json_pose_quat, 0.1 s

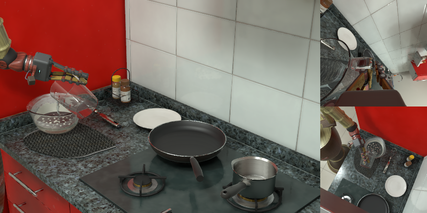R 407 365 259, 96 7 -27, 28 -30 91, 8. Camera 771 -1302 898, -5 91 -41, 100 5 0
{"arm": {"position": [0.407, 0.365, 0.259], "rotation": [0.335, 0.632, 0.487, 0.502], "gripper": 0.008}}

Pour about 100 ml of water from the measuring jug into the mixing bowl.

{"arm": {"position": [0.406, 0.367, 0.261], "rotation": [0.337, 0.629, 0.487, 0.503], "gripper": 0.000}}
